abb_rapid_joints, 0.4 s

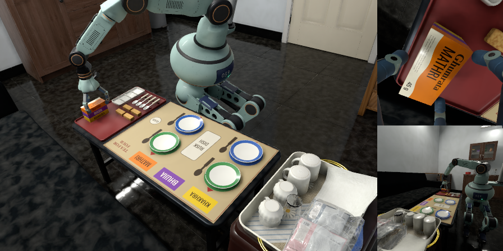R joints 120 75 66 17 47 -131, -358 -539 506, 0 -1 -100, 100 -2 0, 95, tips 0 -56 147, 48 28 146, -48 28 147. Torso joints 23. Base. Camera 798 -1058 1240, -56 56 -62, 75 66 -8
MoveAbsJ [119.8,75.4,65.7,17.0,46.8,-131.3], vmax, fine, tool0;
g_MoveTo 95.2;
Set_thumb [0.0,-55.9,146.6];
Set_index [48.1,27.7,146.4];
Set_middle [-48.0,27.6,146.6];
Set_torso [23.2];
Set_base [0.0,0.0,0.0];

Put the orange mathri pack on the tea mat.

MoveAbsJ [119.7,75.4,65.8,17.1,46.5,-131.3], vmax, fine, tool0;
g_MoveTo 81.1;
Set_thumb [0.0,-46.9,146.6];
Set_index [39.7,23.2,146.3];
Set_middle [-40.5,23.1,146.6];
